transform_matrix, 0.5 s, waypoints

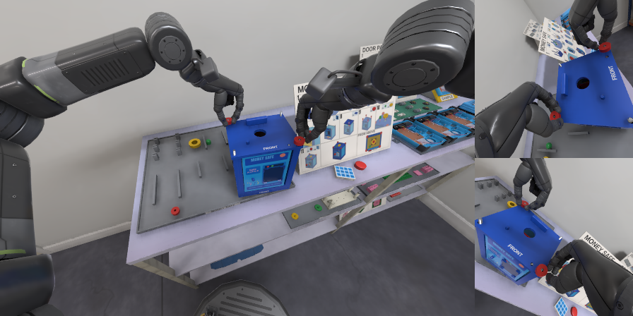R 487 -76 222, 2 -1 -100, 88 47 1, 1, tips 16 33 123, 23 49 124, 6 50 124, -10 40 66, -21 39 59. L 533 120 217, 1 -2 -100, -75 66 -2, 12, tips 16 -26 125, 23 -49 124, 8 -58 126, -10 -40 64, -21 -39 57. Base. Head 12 38. Camera 155 17 471, 67 16 -73, 20 -98 -3
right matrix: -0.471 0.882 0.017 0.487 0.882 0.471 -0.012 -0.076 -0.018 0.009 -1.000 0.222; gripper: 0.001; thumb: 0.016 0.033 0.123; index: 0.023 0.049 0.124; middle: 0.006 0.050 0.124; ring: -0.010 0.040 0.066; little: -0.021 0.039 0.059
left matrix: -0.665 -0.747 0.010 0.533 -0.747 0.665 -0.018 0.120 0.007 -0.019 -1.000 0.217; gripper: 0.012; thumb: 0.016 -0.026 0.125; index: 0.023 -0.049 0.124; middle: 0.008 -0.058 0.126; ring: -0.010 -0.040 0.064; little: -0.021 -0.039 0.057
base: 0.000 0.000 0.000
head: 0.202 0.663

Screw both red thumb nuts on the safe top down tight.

right matrix: -0.472 0.882 0.013 0.486 0.881 0.472 -0.010 -0.075 -0.015 0.007 -1.000 0.221; gripper: 0.000; thumb: 0.015 0.037 0.124; index: 0.024 0.051 0.125; middle: 0.006 0.051 0.125; little: -0.021 0.039 0.060
left matrix: -0.665 -0.747 0.010 0.533 -0.747 0.665 -0.018 0.119 0.007 -0.019 -1.000 0.218; gripper: 0.000; thumb: 0.018 -0.060 0.111; index: 0.021 -0.039 0.119; middle: 0.005 -0.036 0.114; ring: -0.010 -0.040 0.059; little: -0.021 -0.039 0.053
